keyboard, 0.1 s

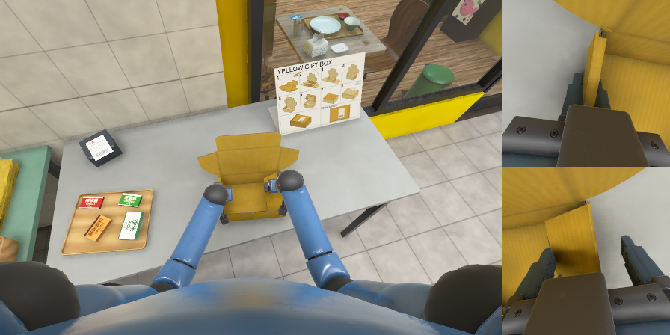R 108 836 414, -3 92 39, 100 0 9, 92. L -122 879 402, -6 90 44, 100 2 9, 13. Base. Camera 1683, 0 86 51, 100 0 0

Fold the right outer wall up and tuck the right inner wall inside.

R> d2 f11 w4 i1 l1 x35 L> x13
